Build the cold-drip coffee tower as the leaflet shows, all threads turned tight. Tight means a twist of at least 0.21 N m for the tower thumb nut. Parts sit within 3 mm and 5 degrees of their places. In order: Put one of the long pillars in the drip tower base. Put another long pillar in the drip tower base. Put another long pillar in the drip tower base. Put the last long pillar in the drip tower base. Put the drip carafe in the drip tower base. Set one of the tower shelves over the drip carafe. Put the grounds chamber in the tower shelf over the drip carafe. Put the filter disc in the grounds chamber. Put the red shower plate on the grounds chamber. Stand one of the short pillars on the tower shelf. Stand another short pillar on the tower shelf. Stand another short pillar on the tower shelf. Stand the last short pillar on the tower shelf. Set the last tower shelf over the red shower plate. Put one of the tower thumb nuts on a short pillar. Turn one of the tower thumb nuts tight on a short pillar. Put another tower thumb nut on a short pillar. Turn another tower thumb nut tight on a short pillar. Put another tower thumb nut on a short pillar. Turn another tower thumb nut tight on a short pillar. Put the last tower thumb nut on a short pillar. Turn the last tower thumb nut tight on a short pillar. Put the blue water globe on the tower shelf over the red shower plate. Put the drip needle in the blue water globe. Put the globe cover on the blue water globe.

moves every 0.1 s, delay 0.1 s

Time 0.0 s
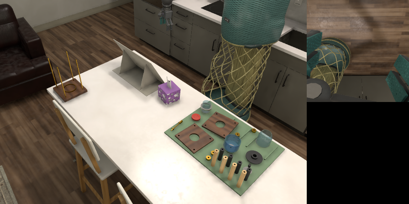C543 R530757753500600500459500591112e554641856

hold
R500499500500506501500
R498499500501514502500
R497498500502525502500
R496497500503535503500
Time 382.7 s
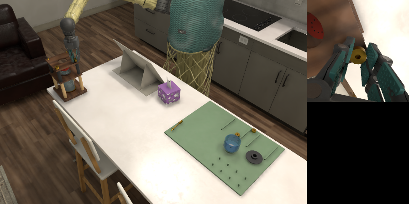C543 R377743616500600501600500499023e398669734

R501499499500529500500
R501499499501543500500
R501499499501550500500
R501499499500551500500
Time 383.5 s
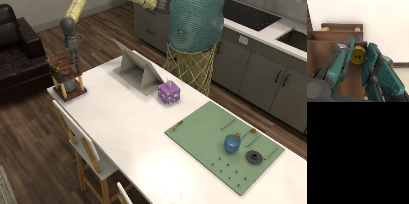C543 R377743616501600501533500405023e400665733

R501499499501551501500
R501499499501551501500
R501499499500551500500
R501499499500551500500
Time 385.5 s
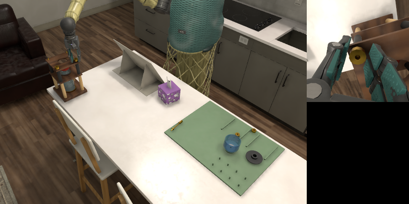C543 R377743616500600500401500487035e405653729

R501500500500477500500
R501500500500459500500
R501500500500451500500
R500500501500450500500
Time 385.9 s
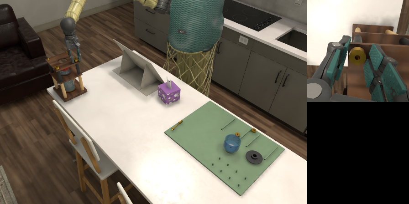C543 R377743616500600500416500447035e403656730

R500500500499449500500
R501499500499449500500
R501499500500449500500
R501500500500449500500
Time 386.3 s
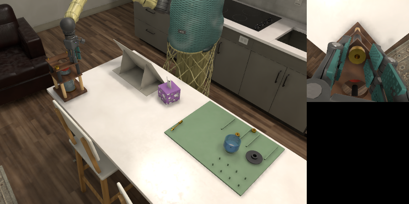C543 R377743616501600500477500403035e401661732

R501500500500449500500
R501500500500449500500
R501499500499449500500
R501499500499449500500
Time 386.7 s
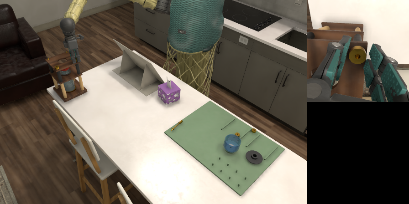C543 R377743616501600501553500415035e400665732

R501500501500449500500
R501500500500449500500
R501499499500450500500
R501499500500450500500
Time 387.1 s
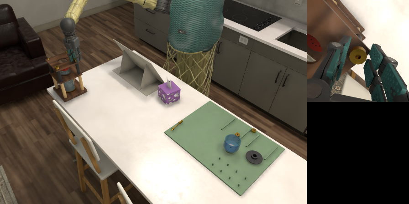C543 R376743616500600501597500477035e398668733

R501500500500449500500
R501500500500449499500
R501499500500449499500e497510502
R501499500499449500500
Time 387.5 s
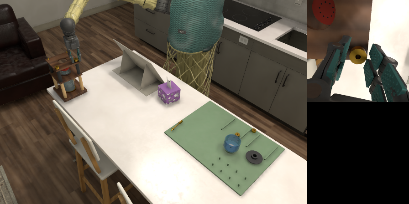C543 R377743616500600501586499552035e397671734

R500500500499449500500
R501500500500449500500
R501500499500449500500
R501499500500449500500
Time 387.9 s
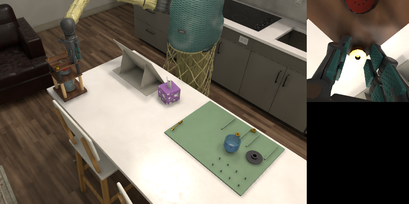C543 R376743616500600501524499597035e396674734

R501499500500449500500
R501499500499449500500
R501500500500449500500
R501500500500454500500
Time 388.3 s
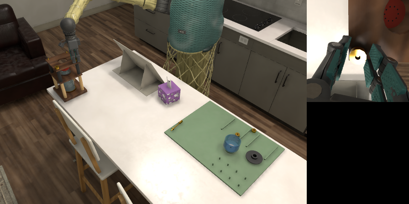C543 R376743616499600500448499586035e396676735

R501499500500473500500
hold
R501499500500499500500
R501499500500500500465
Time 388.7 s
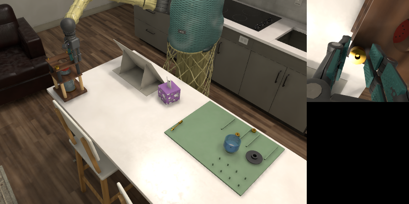C543 R376743616499600501423499564035e395677735

hold
hold
R500500500
hold
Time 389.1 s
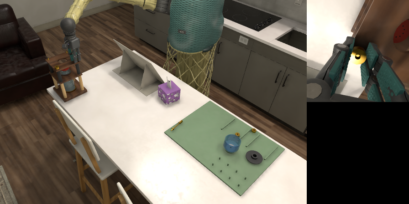C543 R376743616500600501423499564023e396677735

hold
R500500500500522500500
R500500500500543500500
R500500500500550500500
R500500500500551500500e500499499
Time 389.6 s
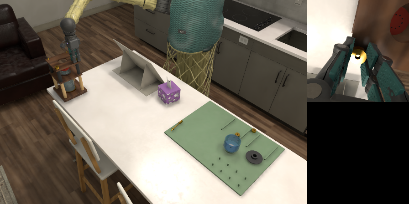C543 R376743616500600501447499585023e396676735

R501500500501552500500
R501500500501551500500
R501500500501551501500
R501500500501551501500
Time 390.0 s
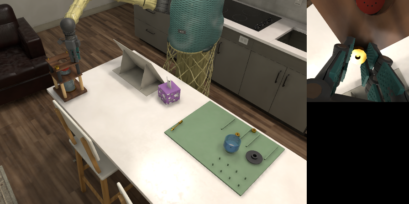C543 R376743616500600501522499598023e396675735

R501500500501551500500
R500500500500550500500
R501500500501550500500
R501500500501551500500
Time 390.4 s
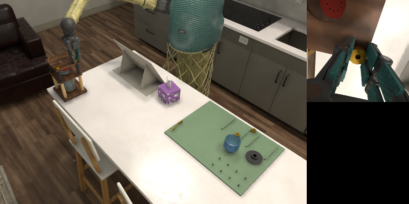C543 R377743616500600501584500554023e397672734

R501500500501551500500
R501500500500549500500e501497499
R501500500500537500500
R500500500500523500500
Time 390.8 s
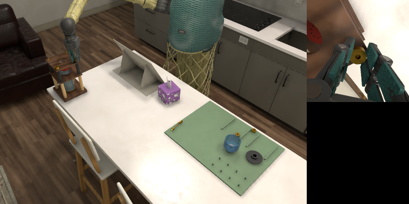C543 R377743616500600501598500481023e398669734

R501499500501517500500
R501499500501517500500
R501499500500517500500
R501499500500519500500
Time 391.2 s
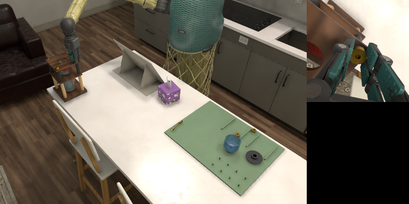C543 R377743616500600501587500451023e398668733

R501499500500531500500
R501499500500544500500
R501499500501549500500
R501499500501548500500
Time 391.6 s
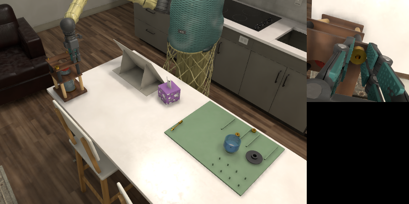C543 R377743616501600500555500417023e399666733

R501499500501536501500
R501499500501523501500e501498499
R501499500500518500500
R501499500500517500500
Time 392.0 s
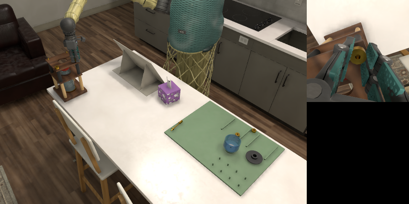C543 R377743616500600500503500400023e400663733

R501499500500517500500
R501499500501519500500
R501499500501531500500
R501499500501544500500
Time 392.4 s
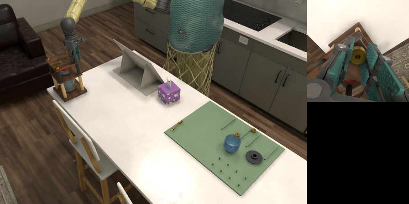C543 R377743616500600500475500403023e401662732

R501499500501549500500
R501499500501550500500
R501499500501551500500
R501499500501548500500
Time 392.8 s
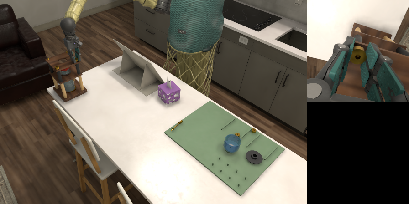C543 R377743616500600500418500443023e403657731

R501499500501529500500
R501499500501510500500
hold
R501499500500500500500
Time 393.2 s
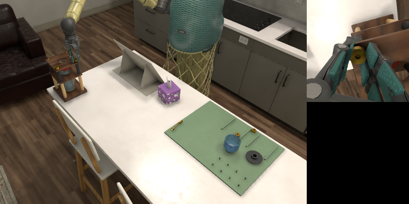C543 R377743616500600500401500485023e404654730

R501499500500500500512
R501499500500499500500
hold
R500499500500498500500
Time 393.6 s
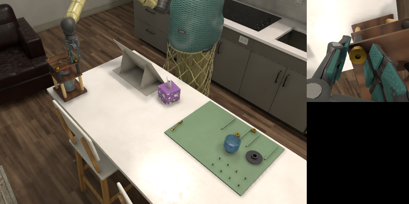C543 R377743616500600500401500485035e404654730

R500499500500495500500
R501500500500479500500e495509503
R501500500500460500500
R501500500500451500500
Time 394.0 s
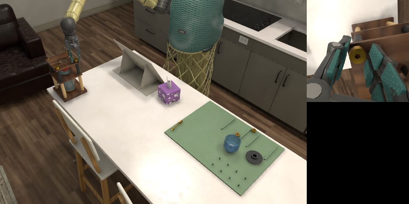C543 R377743616500600500405500470035e404655730

R501500500500449500500
R502499500500449500500
R501499500500449500500
R501500500499449500500
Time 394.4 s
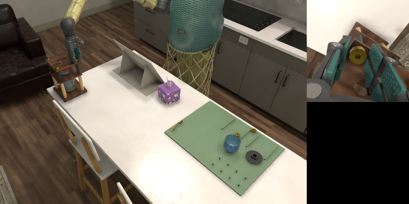C543 R377743616500600501452501412035e401660732

R500500500499448500500
R500500500500448500500
R501499500500449500500
R502499499500449500500
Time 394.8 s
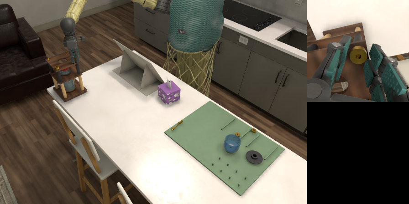C543 R376743616500600500529500404035e399664733

R501500500500448500500
R501500500500448500500
R501499500500449500500
R501499500500449500500
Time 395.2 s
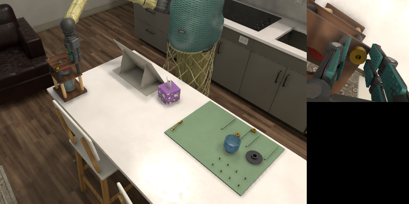C543 R376743616500600501588500453035e398668734

R501500500500448500500
R501500500499448499500
R501499500500449499500
R500499500500449500500
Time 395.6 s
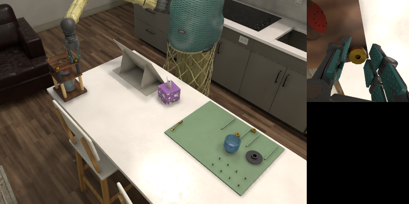C543 R377743616500600501595500530035e397671734

R501500499500448500500
R502500500499448500500
R501499500499449500500e497510502
R500500500500449500500
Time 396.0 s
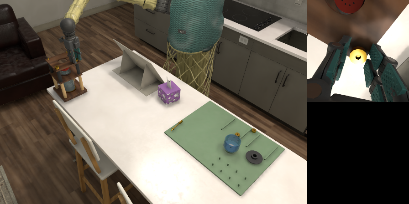C543 R377743616500600501546499589035e397673735

R500500499500449500500
R501499499500448500500
R502499501500452500500
R501499501500471500500
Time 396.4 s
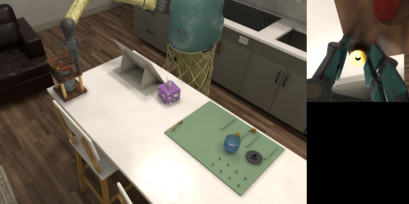C543 R376743616500600501469499595035e396676735

R501499500500490500500
hold
R501500499500500500465
hold
